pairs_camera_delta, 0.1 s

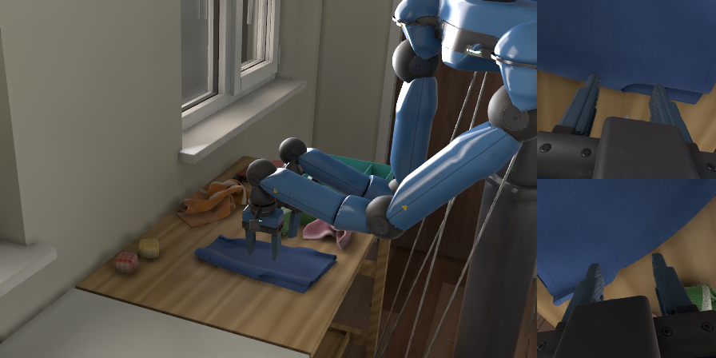R 41 139 1752, -11 95 31, -75 -28 60, 56. L -13 185 1631, 1 88 48, 92 17 -34, 58. Base. Camera 875, 4 -92 -39

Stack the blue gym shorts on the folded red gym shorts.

R: position x=+3 y=+8 z=-8 rotation rx=+1.6 ry=-5.5 rz=-3.4 | L: position x=-7 y=+4 z=+4 rotation rx=-1.4 ry=+5.7 rz=+3.7 | base forward=+0 left=+0 turn_left=+0.0
